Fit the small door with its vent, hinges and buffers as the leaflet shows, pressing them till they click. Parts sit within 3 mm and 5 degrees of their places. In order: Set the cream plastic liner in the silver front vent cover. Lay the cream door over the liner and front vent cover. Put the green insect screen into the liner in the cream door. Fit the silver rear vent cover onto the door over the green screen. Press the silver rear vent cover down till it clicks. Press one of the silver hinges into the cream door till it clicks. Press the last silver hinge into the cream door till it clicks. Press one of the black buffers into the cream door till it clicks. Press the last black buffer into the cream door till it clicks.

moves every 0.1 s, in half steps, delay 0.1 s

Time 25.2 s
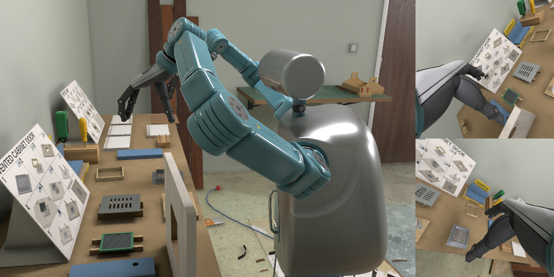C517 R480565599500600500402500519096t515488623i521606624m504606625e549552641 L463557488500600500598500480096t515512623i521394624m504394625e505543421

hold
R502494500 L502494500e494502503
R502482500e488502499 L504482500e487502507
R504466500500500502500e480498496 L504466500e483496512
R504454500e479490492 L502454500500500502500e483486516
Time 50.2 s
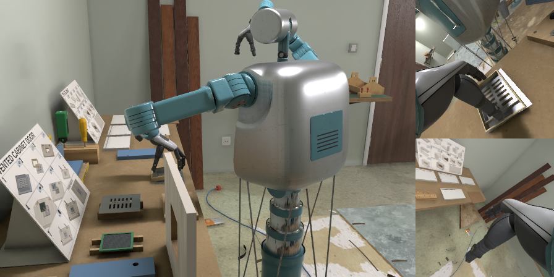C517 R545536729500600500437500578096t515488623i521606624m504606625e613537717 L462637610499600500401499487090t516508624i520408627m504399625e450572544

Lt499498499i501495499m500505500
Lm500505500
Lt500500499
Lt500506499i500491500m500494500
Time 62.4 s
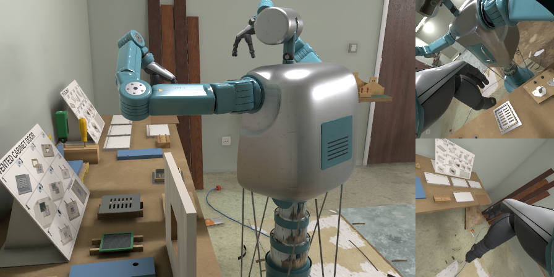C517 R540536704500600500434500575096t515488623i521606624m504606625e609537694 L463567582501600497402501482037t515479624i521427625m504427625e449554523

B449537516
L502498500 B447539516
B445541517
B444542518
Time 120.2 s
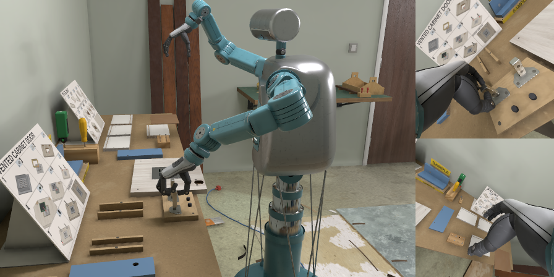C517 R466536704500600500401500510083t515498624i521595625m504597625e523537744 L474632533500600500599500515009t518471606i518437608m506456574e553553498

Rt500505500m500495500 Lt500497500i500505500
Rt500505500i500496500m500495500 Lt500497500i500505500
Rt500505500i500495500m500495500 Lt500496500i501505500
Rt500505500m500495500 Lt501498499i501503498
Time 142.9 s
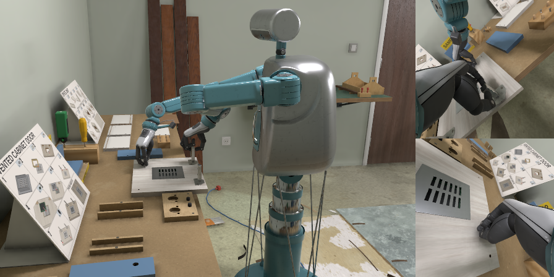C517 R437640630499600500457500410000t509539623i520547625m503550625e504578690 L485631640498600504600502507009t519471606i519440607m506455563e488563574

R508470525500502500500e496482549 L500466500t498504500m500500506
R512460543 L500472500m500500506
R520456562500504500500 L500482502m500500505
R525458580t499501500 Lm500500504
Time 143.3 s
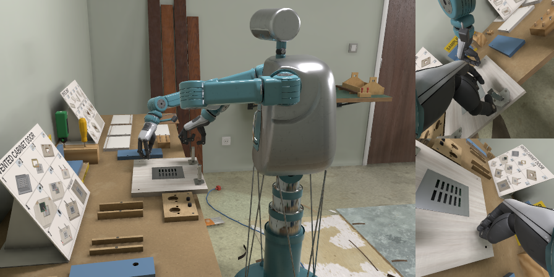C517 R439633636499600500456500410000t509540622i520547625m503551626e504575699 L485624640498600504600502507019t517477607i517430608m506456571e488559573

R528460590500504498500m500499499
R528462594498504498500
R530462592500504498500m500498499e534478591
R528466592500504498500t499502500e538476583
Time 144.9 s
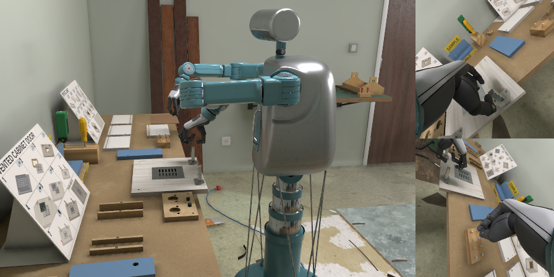C517 R463606715499600500445499417000t508540623i520547625m503551626e540562759 L485624640498600504600502507019t517477607i517430608m506456574e488558573

R528486594500504498500
R525488580500504498500
R520492562
R512494543500502500500
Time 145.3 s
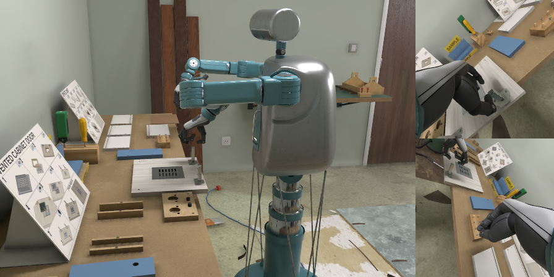C517 R469603734500600500442499418000t508540623i520547625m503551626e550560763 L485624640498600504600502507019t517477607i517430608m506456574e488558573

R506498524
hold
hold
hold
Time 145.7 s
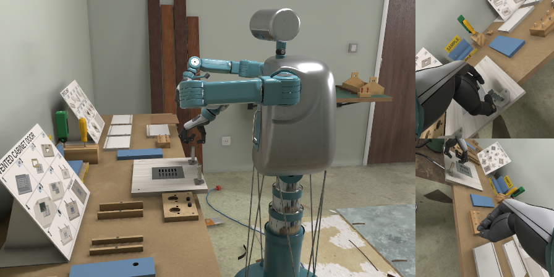C517 R470603738499600500442499419000t508540623i520547625m503551626e552559764 L485624640498600504600502507019t517477607i517430608m506456574e488558573

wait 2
L497498494
L495494486500502500500
L489488469500506500500
L479484450500510500500e502474432
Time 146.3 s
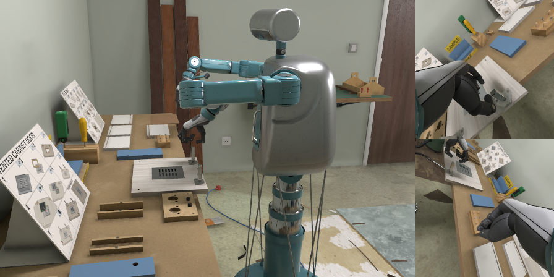C517 R470603738500600500442499419000t508540623i520547625m503551626e552559764 L484623638498600504600502506019t517477607i517430608m506456574e488558571

L471484428500514498500e510466407
L466484413498518498500
L463486405498518500500
L465490401498518500500
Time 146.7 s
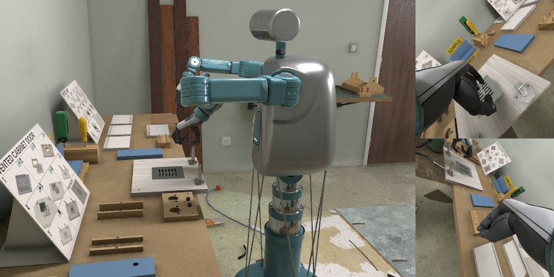C517 R470603738500600500442499419000t508540623i520547625m503551626e552560764 L478619623499600504600501495019t517477607i517430608m506456574e490552553

L471494396498520498500e561482378
L476498394498520498500e574484381
L482498391500520500500e587490390
L490500392500518500500e595500397
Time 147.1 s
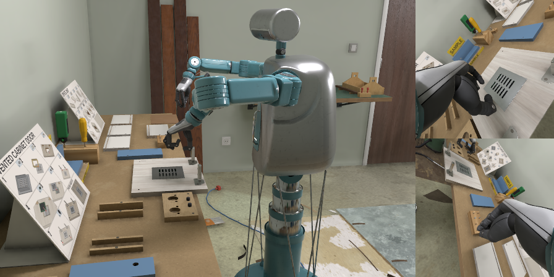C517 R470603738499600500442499419000t508540623i520547625m503551626e552559764 L473618601500600503598501481019t517477607i517430608m506456574e503549528

L499504394498518500500
L505508395498518498500
L511508395498520498500
L519512394498520500500
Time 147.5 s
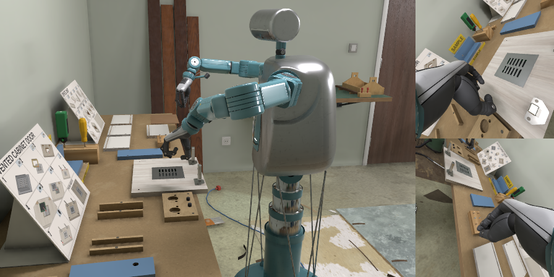C517 R470603738500600500442499419000t508540623i520547625m503551626e552560764 L473619582500600503595501469019t517477607i517430608m506456574e524550508

L527520397498520500500
L531526401498520500500
L534534405496520500500
L536542410496520500500
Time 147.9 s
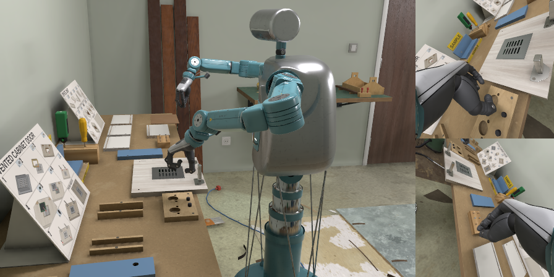C517 R470603738499600500442499419000t508540623i520547625m503551626e552560764 L479623558500600502589501455019t517477607i517430608m506456574e549556498

L533550423498518500500
L526554435498516500500
L518550452498514500500
L509536471498510500500
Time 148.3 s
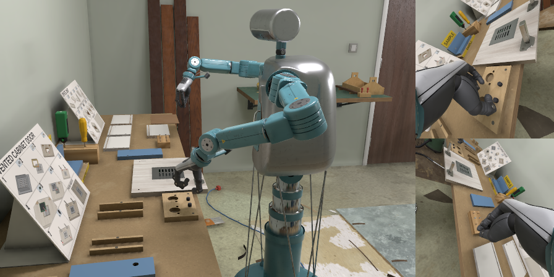C517 R470603738499600500442499419000t508540623i520547625m503551626e552560764 L485634542500600501583500444019t517477607i517430608m506456574e563559497

L505520486498506500500
hold
hold
hold
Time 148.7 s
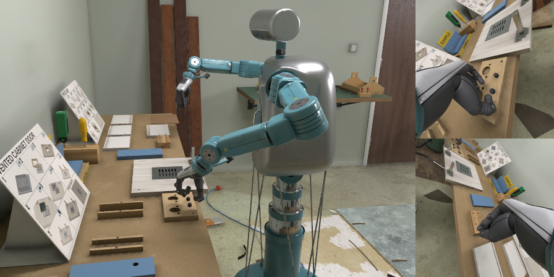C517 R470603738500600500442499419000t508540623i520547625m503551626e552560764 L486638539500600500581500441019t517477607i517430608m506456574e563559497

hold
hold
L500500502
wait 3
L500506500t500499500i500501500
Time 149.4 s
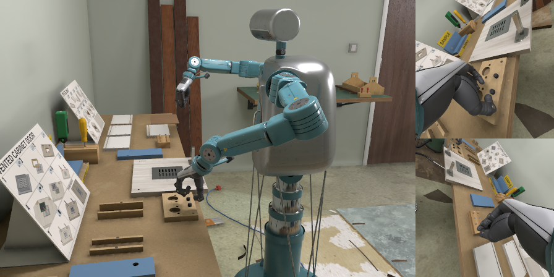C517 R470603738500600500442499419000t508540623i520547625m503551626e552560764 L486637540500600500581500441019t517477607i517430608m506456574e563559497

L498514500t501494498i501506498m500500499
L498524500t500498500i500502500m500500501
L498530500t500496499i500504499m500501500
L500526500t501489497i502510496m500500498
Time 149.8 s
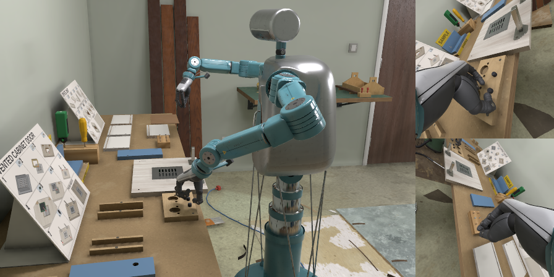C517 R470603738500600500442499419000t508540623i520547625m503551626e552560764 L486641540500600500581500441014t517474606i517433607m506456574e561558497

L500518500t500501500i500501500m500500501e482494500
Lt500503501i499496502m500500501
hold
hold
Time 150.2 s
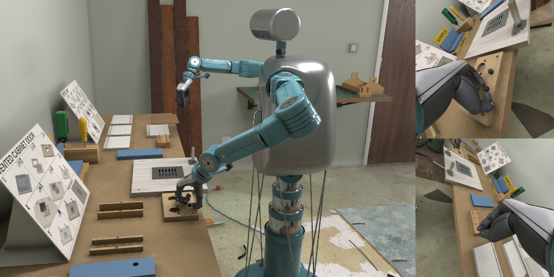C517 R470603738499600500442499419000t508540623i520547625m503551626e552559764 L486644540500600500581500441012t517472606i517434607m506457574e558557497

hold
Lt500496500i500505500
hold
Lt500496500i500505500
Li500505500
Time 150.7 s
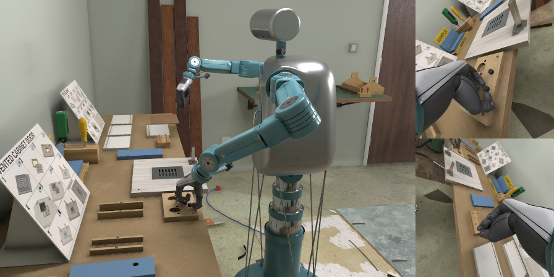C517 R470603738500600500442499419000t508540623i520547625m503551626e552559764 L486644540500600500581500441009t517471606i518436608m506457574e558557497

Lt500498500i501505500
Lt500498500i501505500
Lt500497500i501505500
Lt500497500i500501500
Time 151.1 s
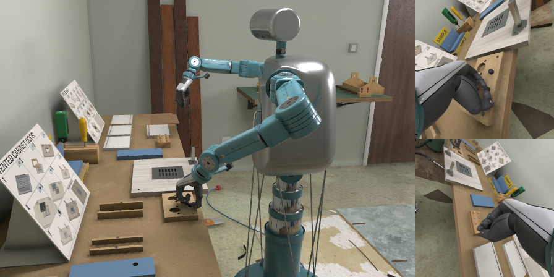C517 R470603738500600500442499419000t508540623i520547625m503551626e552559764 L486644540500600500581500441003t517468606i519442608m506457574e558557497

Lt500500499i500502498
Lt501498498i501505497m500500498
Lt501495497i501507496m500500497
Lt501494497m500500497
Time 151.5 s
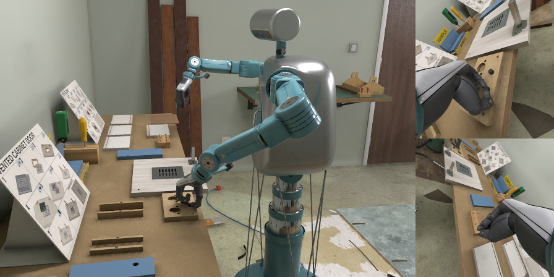C517 R470603738500600500442499419000t508540623i520547625m503551626e552559764 L486644540500600500581500441002t517467606i519443608m506457574e558557497

L500498500t500493497i501508496m500500497
L500494500m500500497
L498486502m500500497
L496476502m500500497
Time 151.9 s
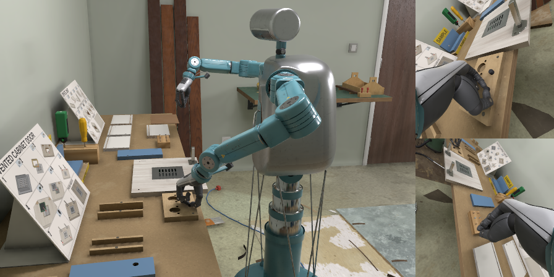C517 R470603738500600500442499419000t508540623i520547625m503551626e552559764 L486644540500600500581500441001t517466606i518443608m507456570e558557497

L489468509
L474462518t501494497m500500497
L455464530500502498500
L435470542m500500497
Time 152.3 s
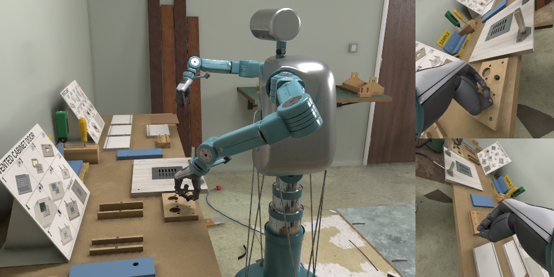C517 R470603738499600500442499419000t508540623i520547625m503551626e552559764 L484639541500600500581500441001t517466606i518443608m507456567e558557497

L424478551500502500500
L420486553
L418494553m500499499
L417500556
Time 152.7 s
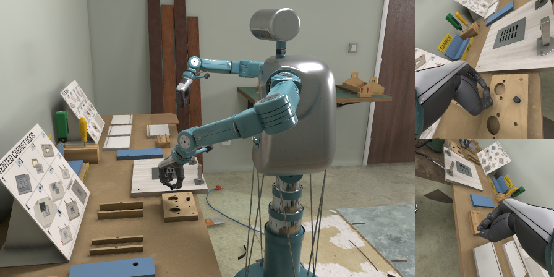C517 R470603738500600500442500419000t508540623i520547625m503551626e552559764 L468633551501600500580499440001t517466606i518443608m507456563e542556500

L417508556500502502500
L417514556e410502552
L424520551e419504555
L437522542
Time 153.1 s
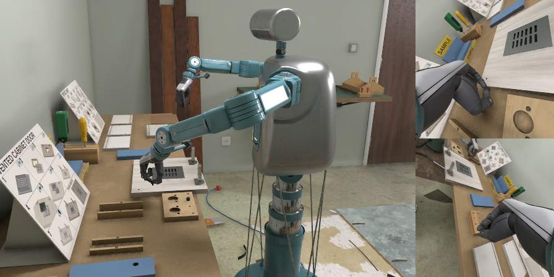C517 R470603738500600500442500419000t508540623i520547625m503551626e552559764 L451634563501600500579499439001t517466606i518443608m507455563e522556509

L457524530500502500500
L472520519
L483514510
hold
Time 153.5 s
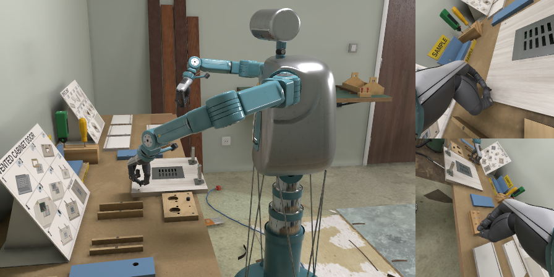C517 R470603738500600500442499419000t508540623i520547625m503551626e552559764 L440639570501600500579499439001t518466606i518443608m507455563e511559518

hold
hold
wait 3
L500500498
hold
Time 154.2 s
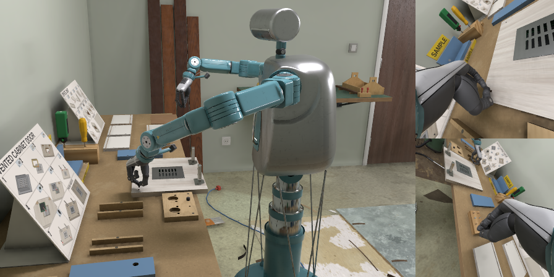C517 R470603738500600500442499419000t508540623i520547625m503551626e552559764 L440640570501600500579500439001t518466606i518443608m507455563e511559519

hold
hold
L498502500502500498500t501489495i503513492m500500501
L498502500505500493500t502482490i504519487
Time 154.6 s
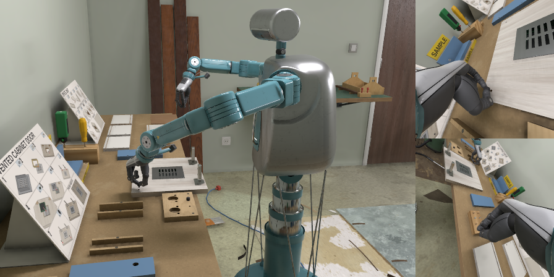C517 R470603738500600500442499419000t508540623i520547625m503551626e552559764 L440640570501600500579499439001t517466606i518443608m507455563e511559519

L496506500509500491500t503481489i505520486
L496510500511500489500t503479488i505521485
L498512500509500491500i505521484m500500499
L498512500
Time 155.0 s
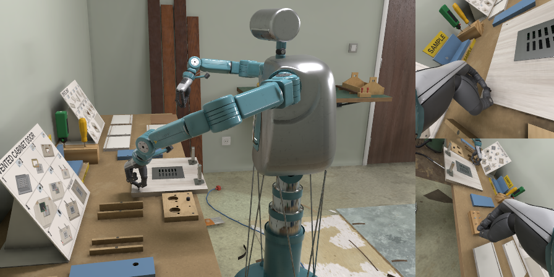C517 R470603738500600500442499419000t508540623i520547625m503551626e552559764 L439641570507600507579498438001t517466606i518444609m507455564e510562520

L500510500
L500506500
hold
hold
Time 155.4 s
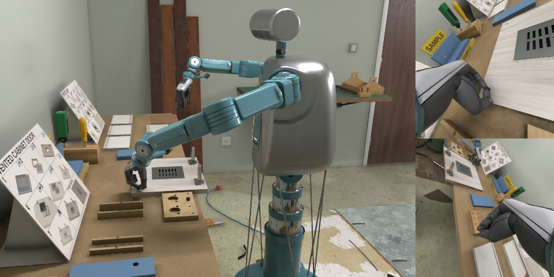C517 R470603738500600500442499419000t508540623i520547625m503551626e552559764 L439643570508599508579498439001t517466606i518444609m507455563e510564520

hold
L500504500
L500506500
L500512498
L502520502
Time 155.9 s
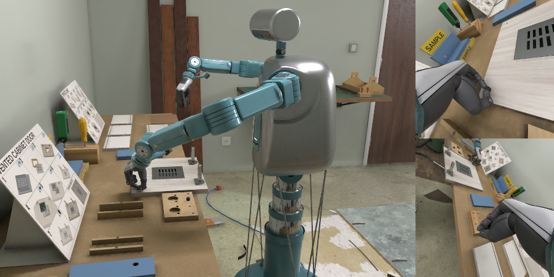C517 R470603738500600500442499419000t508540623i520547625m503551626e552559764 L439643570508599508579498439001t517466607i518444609m507455563e510564520

L502526502
L504530502
L504534500t503479487i504520486
L504536500
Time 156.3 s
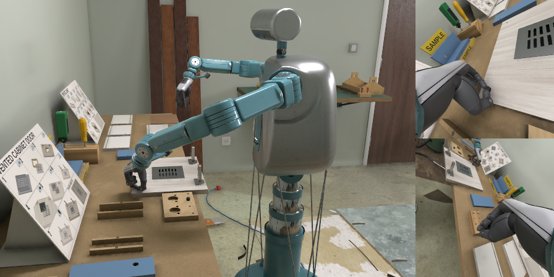C517 R470602738499600500442499419000t508540623i520547625m503551626e552559764 L438644570507599508579500439001t517466606i519444608m507455563e510565521

hold
hold
hold
L506528501t502489495i502511494
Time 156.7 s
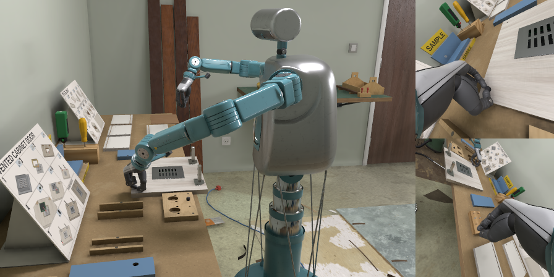C517 R471603738499600500442499419000t508540623i520547625m503551626e552559764 L438644570507599509579500439001t517466606i519444608m507455563e510565521

L506522501t500501500i500501500
L506514501i499500500e496496502
L506504501t500502500i499499500e498490500
L506490499t500503500i499497501
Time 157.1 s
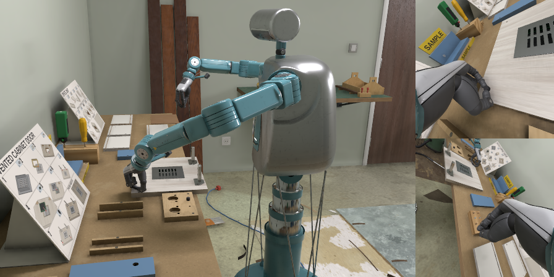C517 R470603738500600500442499419000t508540623i520547625m503551626e552560764 L438645571508599508579499439002t517467606i519444607m507455563e509565521

L504480500t501503501i500497501
L510470495t500508502i499489500m500501504
L521464490t500505500m500502507
L542464480498498502500t500502500i499494500m500501509
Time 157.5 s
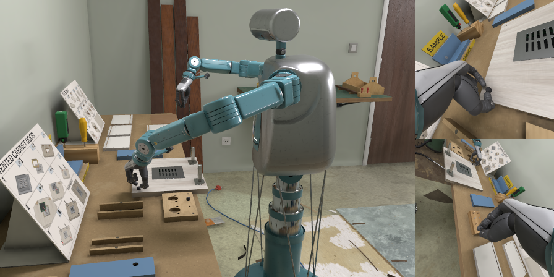C517 R470603738499600500442499419000t508540623i520547625m503551626e552559764 L440640570508599508579498439012t517473607i518436608m507456565e510562519

L560466475496498502500i499499500
L574474469496498504500m500499504
L581484465496498504500
L585492462496498502500m500500502
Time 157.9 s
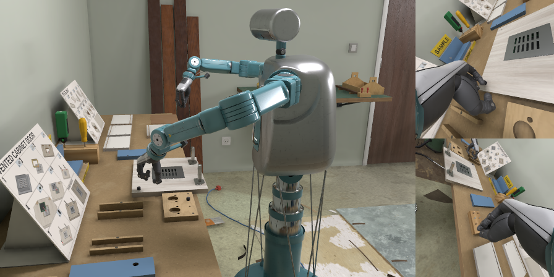C517 R470603738499600500442499419000t508540623i520547625m503551626e552559764 L451634565505600505580499440014t517474607i517433608m507457572e521557510

L587500462496500502500
L585506462496500502500
L583512464496498502500
L576516469496498502500
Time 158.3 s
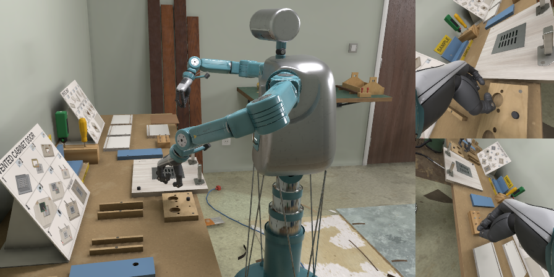C517 R470603738499600500442499419000t508540623i520547625m503551626e552559764 L471634556502600502580500440014t517473607i517433608m507457574e539557501

L566518472496500502500
L546516480
L529512487498500500500
L514506495
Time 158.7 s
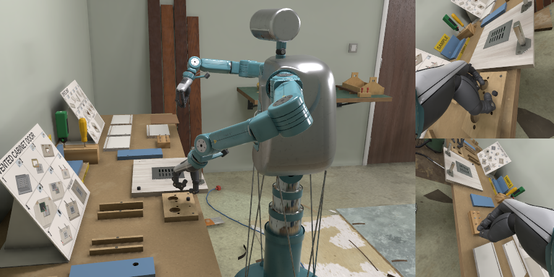C517 R470603738499600500442499419000t508540623i520547625m503551626e552559764 L483637551500600500581500441014t517473607i517433608m507457574e553557498

hold
hold
hold
L498508502
L498516502
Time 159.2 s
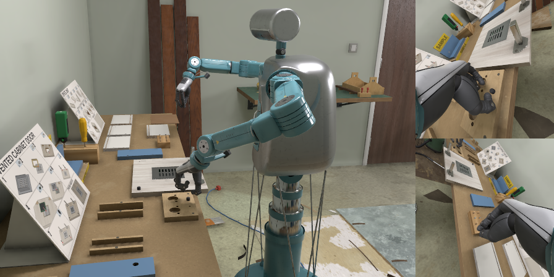C517 R470603738500600500442499419000t508540623i520547625m503551626e552559764 L484637551500600500581499441014t517473607i517433608m507457574e555557497

L498524502
L496528502502500502500
L498526502
L500518500
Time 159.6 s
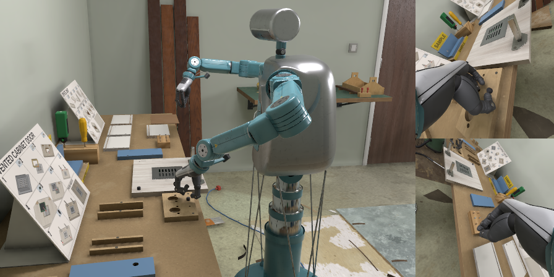C517 R470603738500600500442499419000t508540623i520547625m503551626e552559764 L484642551500600500581500441014t517473607i517433608m507457574e552557498

L500508500
hold
hold
Lt500497500i500503500
Lt501495500i501505500
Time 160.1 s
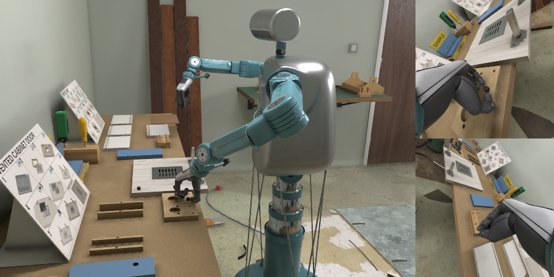C517 R470603738500600500442499419000t508540623i520547625m503551626e552559764 L484644551500600500581501441013t517473607i517433608m507457574e550558498

Li501505500
Lt500497500i501505500
Li501505500
Lt500499500i501505500
